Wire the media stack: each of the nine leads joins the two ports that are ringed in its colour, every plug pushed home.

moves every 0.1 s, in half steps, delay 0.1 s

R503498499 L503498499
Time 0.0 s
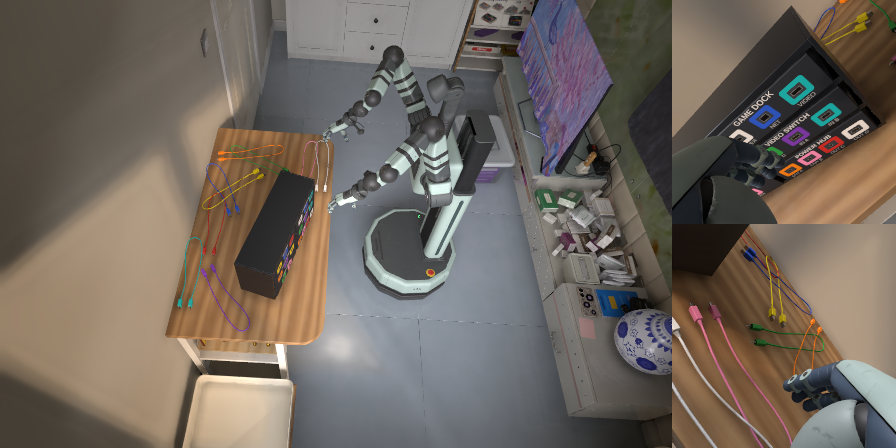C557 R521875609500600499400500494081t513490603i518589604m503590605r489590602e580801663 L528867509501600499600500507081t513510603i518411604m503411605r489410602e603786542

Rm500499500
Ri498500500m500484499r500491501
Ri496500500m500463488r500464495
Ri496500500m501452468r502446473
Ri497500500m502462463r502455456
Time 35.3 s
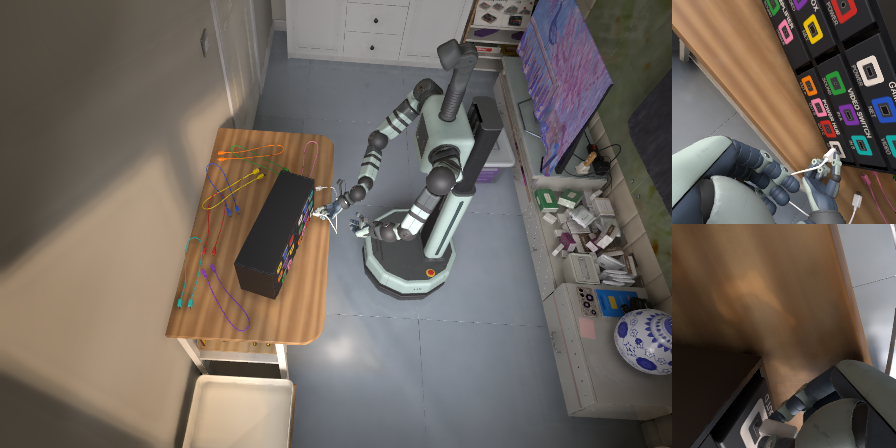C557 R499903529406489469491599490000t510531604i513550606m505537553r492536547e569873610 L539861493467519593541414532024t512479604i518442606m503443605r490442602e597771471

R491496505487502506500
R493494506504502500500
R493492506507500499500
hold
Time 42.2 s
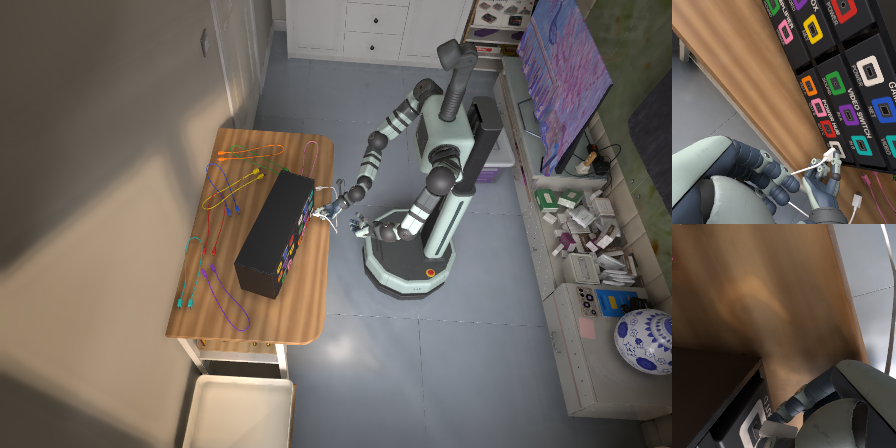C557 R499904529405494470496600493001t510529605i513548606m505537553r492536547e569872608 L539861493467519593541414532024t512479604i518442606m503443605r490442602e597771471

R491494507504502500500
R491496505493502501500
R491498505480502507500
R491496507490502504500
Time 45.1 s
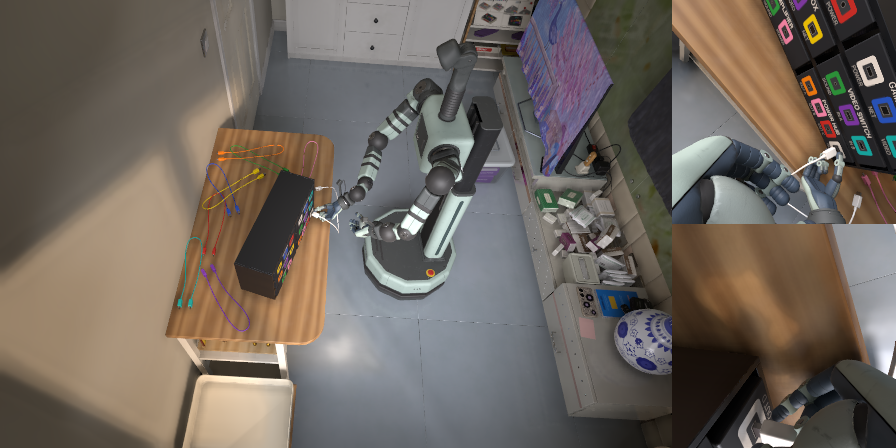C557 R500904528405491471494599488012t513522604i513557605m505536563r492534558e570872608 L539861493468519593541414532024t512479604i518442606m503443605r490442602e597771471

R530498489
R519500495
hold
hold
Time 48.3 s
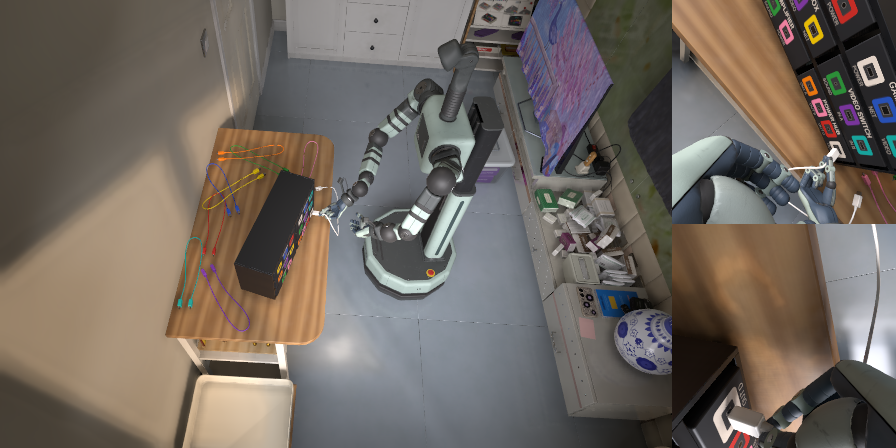C557 R505902527409493458499599484000t511534604i514544606m506537554r492535548e570875615 L539861493467519593541414532024t512479604i518442606m503443605r490442602e597771471

Rr500501499e501500498
R475496514
hold
hold
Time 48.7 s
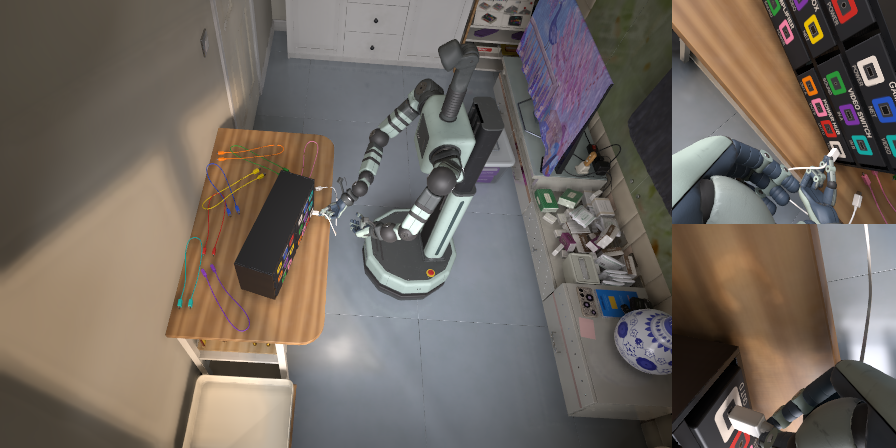C557 R505902527409493458499599484000t511534604i514544606m506537553r492536547e571875615 L540861493467519593541414532024t512479604i518442606m503443605r490442602e597771471

hold
hold
R473500508
R471504503
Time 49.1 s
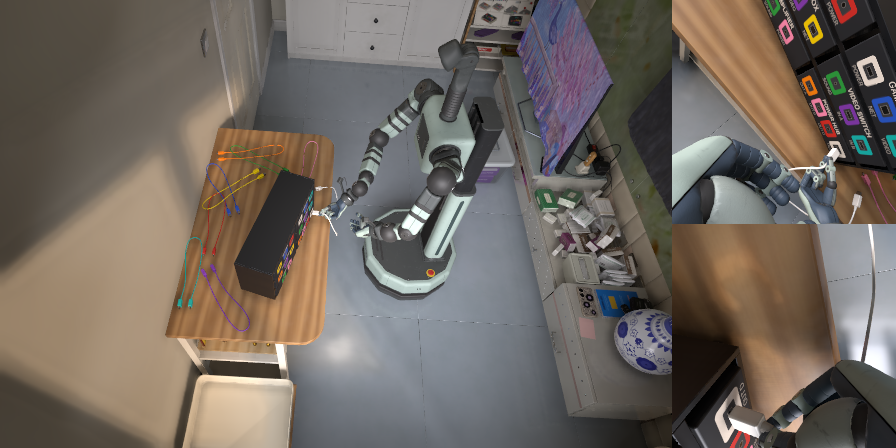C557 R505902527409493458499599484000t511534604i514544606m506537553r492536547e571875615 L540861493467519593541414532024t512479604i518442606m503443605r490442602e597771471

R471502503
R478500506
R484496513
R484494517
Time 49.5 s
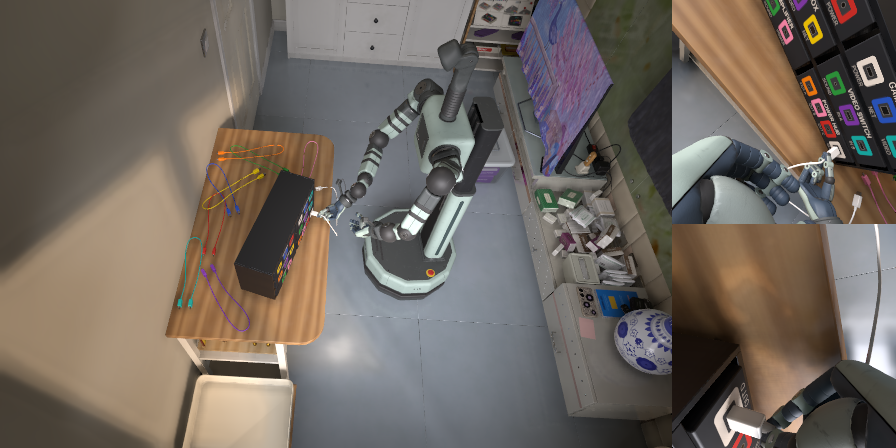C557 R503903525409493459499599484000t510534604i514543605m506537553r492536547e571875613 L539861493468519593541414532024t512479604i518442606m503443605r490442602e597771471

hold
R484494517
hold
hold
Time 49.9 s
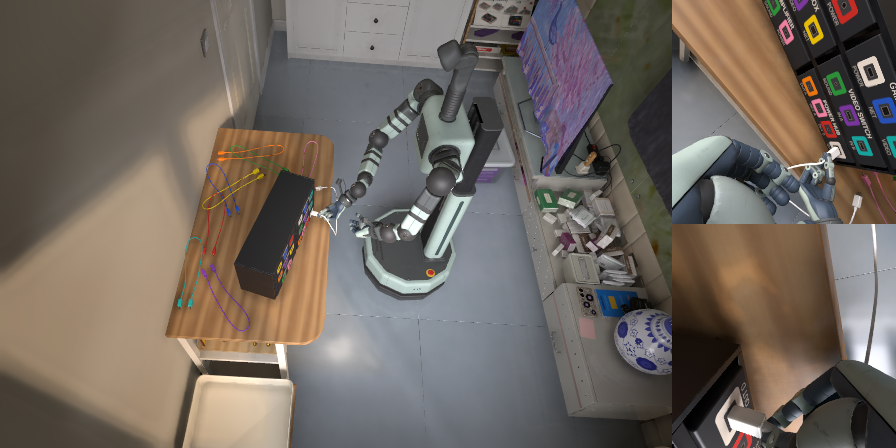C557 R503903526409493458499599484000t510535604i514544606m506537553r492536547e570875614 L539861493467519593541414532024t512479604i518442606m503443605r490442602e597771471

R483496515
R484496513
R484496513
hold
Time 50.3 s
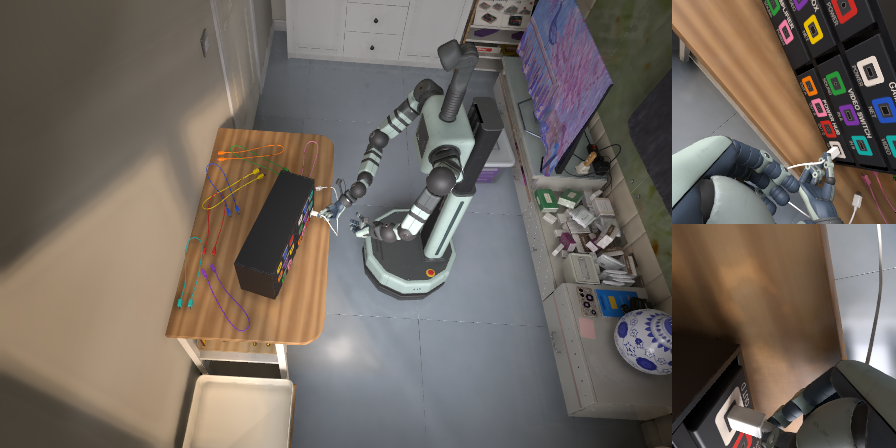C557 R503903526409493459499599484000t510535604i514544606m506537553r492536547e571875614 L539861493467519593541414532024t512479604i518442606m503443605r490442602e597771471

hold
hold
hold
R489498511
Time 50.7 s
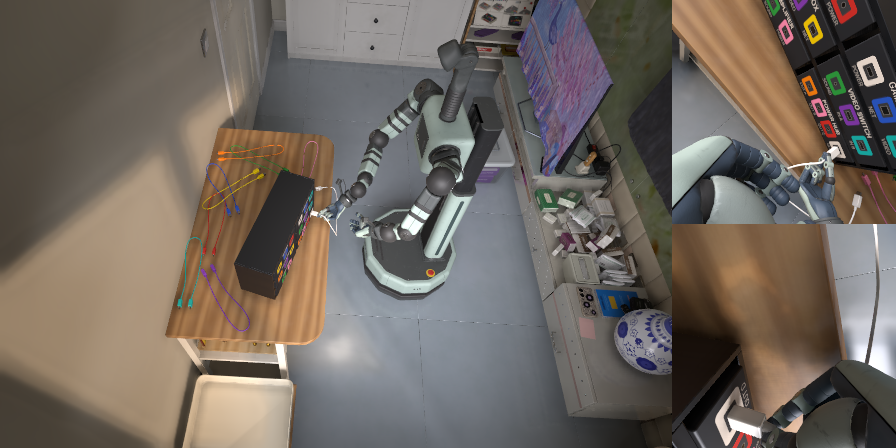C557 R503903526409493459499599484000t510535604i514544606m506537553r492536547e571875614 L539861493467519593541414532024t512479604i518442606m503443605r490442602e597771471

R494498509
R500498506
R502500505
R505500504
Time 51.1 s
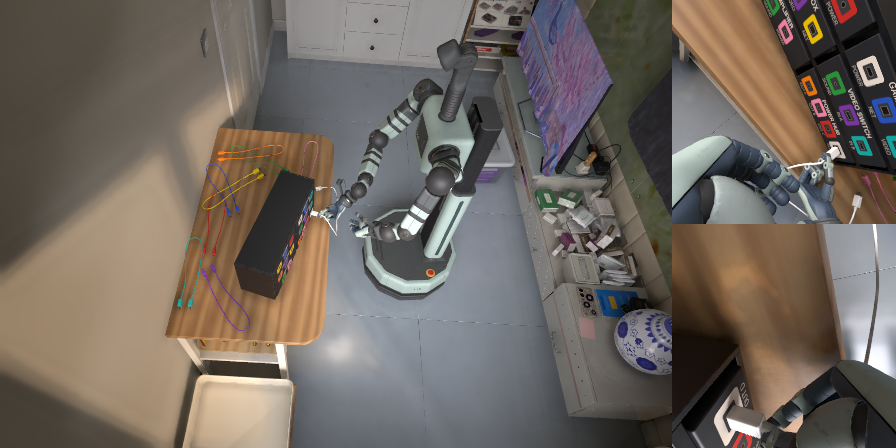C557 R503903526409492460499599484000t511535604i514544606m506537553r492536547e571875613 L539861493468519593541414532024t512479604i518442606m503443605r490442602e597771471

R507498505
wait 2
Rt503513495
Rt502507497i501492496m500500502r500500502
R506498502t501496500i499504500m500499506r500499504
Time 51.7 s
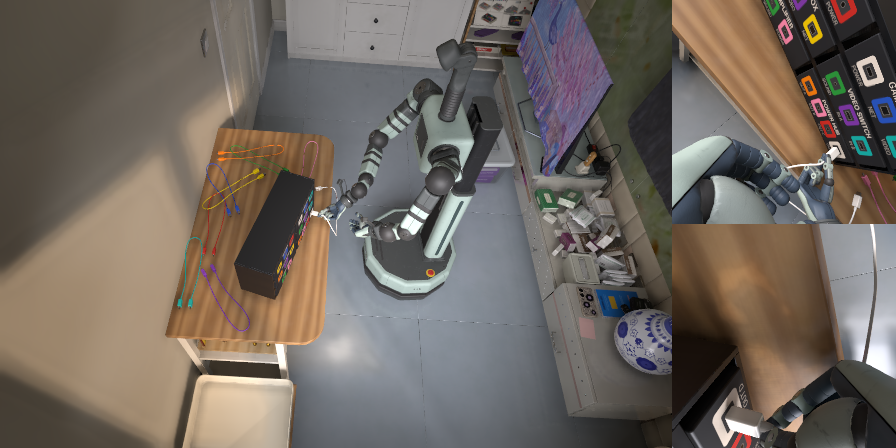C557 R504903526409492460499599484000t511534604i514543605m506537553r492536547e571875613 L539861493468519593541414532024t512479604i518442606m503443605r490442602e597771471

Rt501488500i499513500m500499508r500499504
Rt501487500i499514500m500500505r500498507
Ri499513500m500501503r500499506
Rt500495500i499505500m500500502
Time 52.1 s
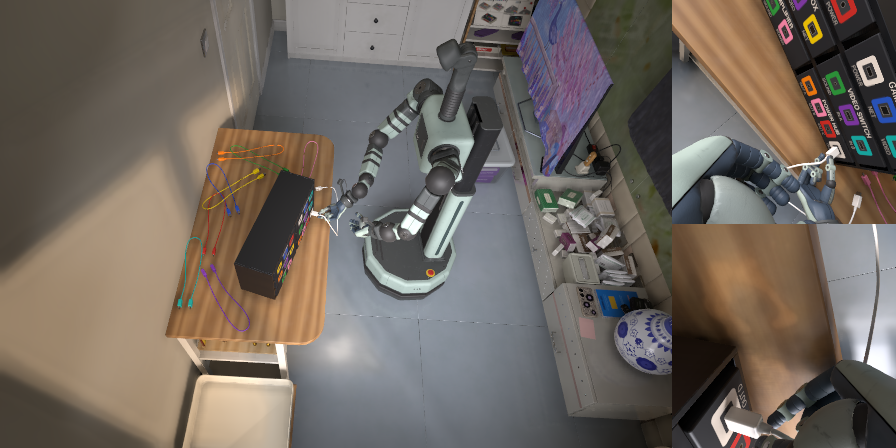C557 R504903526409492460499599484009t512524604i513554605m506537560r492534553e571875613 L539861493468519593541414532024t512479604i518442606m503443605r490442602e597771471

Rr500500501
Ri500499500
R504498501t500501500
R507498503
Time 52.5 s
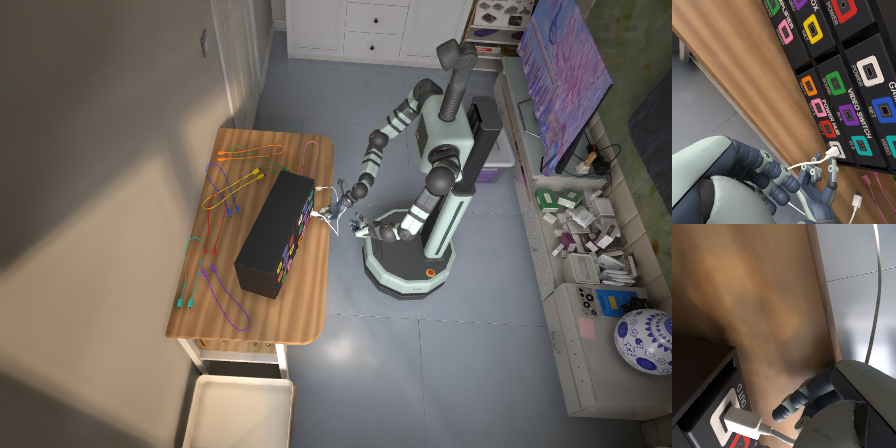C557 R504903526409492460499599484014t512521604i513557605m506536562r492534555e571875613 L539861493468519593541414532024t512479604i518442606m503443605r490442602e597771471

R519496506
R533492509
R545486516
R547480521501498503500
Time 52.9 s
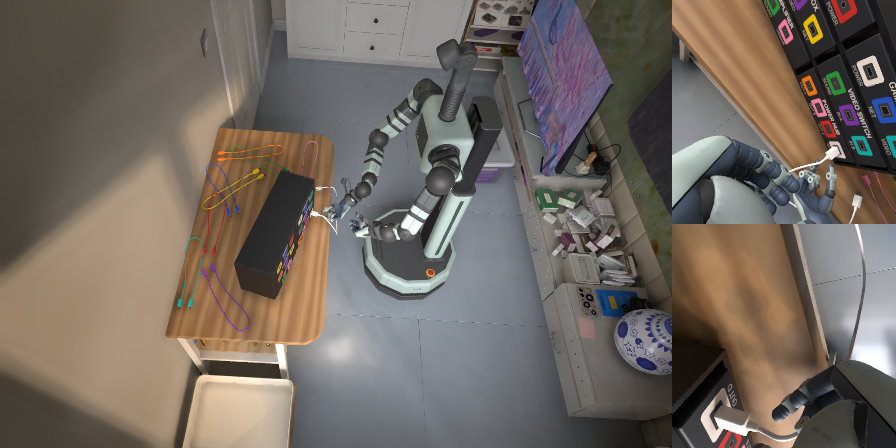C557 R509902527409492460499599484012t513522604i513557605m506536562r492534555e571876615 L539861493467519593541414532024t512479604i518442606m503443605r490442602e597771471

R531474534503494508500
R508468549506490511500
R477460566510486517500
R453454578513484520500
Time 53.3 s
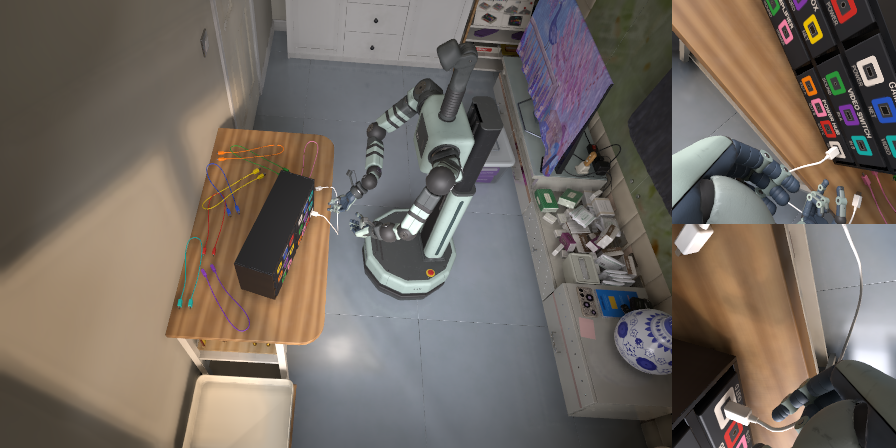C557 R514896535412488454493599488012t513522604i513557605m506536562r492534555e569875625 L539861493468519593541414532024t512479604i518442606m503443605r490442602e597771471

R443450589514480523500
R443448598516478524500
R450446603517478522500e499454610
R457444608518476520500
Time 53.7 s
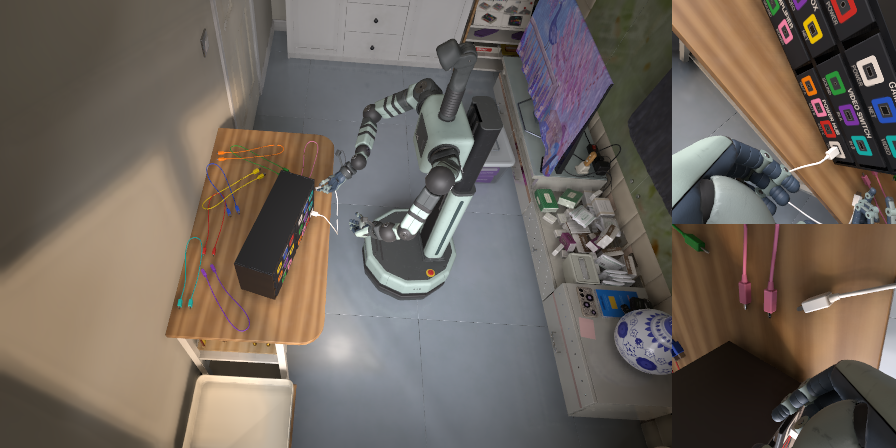C557 R502885554422480440478597497012t513522604i513557605m506536562r492534555e565868646 L539861493468519593541414532024t512479604i518442606m503443605r490442602e597771471

R466446611520476521500
R474448612520476519500
R487452613520474515500
R496452617521474513500e544426589
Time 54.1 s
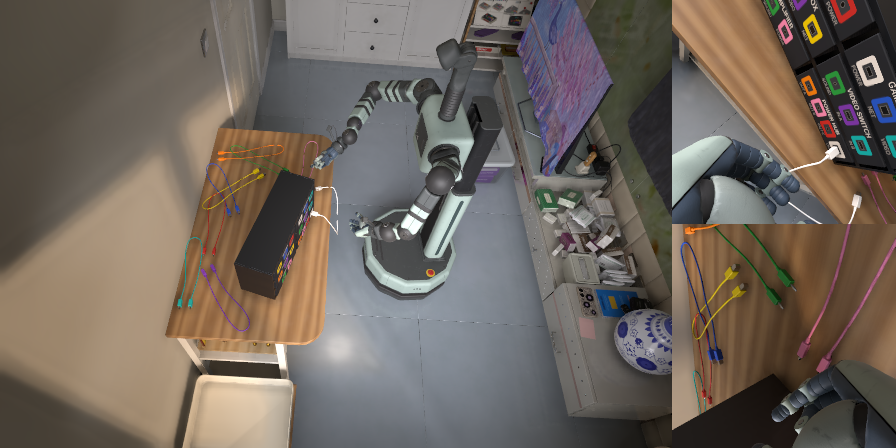C557 R496873581440481422462592507012t512522604i513557605m506536562r492534555e569849675 L539861493467519593541414532024t512479604i518442606m503443605r490442602e597771470

R509454618522476511500e556430581
R520458616522476509500e560430570
R531464616521476506500e570432563
R541468612522476505500e574440552
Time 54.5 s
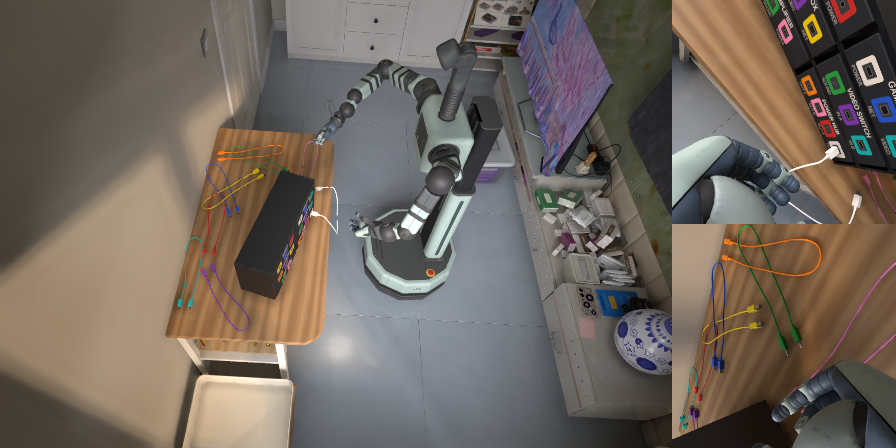C557 R499865603454490412455588514012t512522604i513557605m506536562r492534555e579837688 L539861493468519593541414532024t512479604i518442606m503443605r490442602e597771470

R553472610522478500500
R562480603520480497500
R571486598519482495500
R577492592518484492500
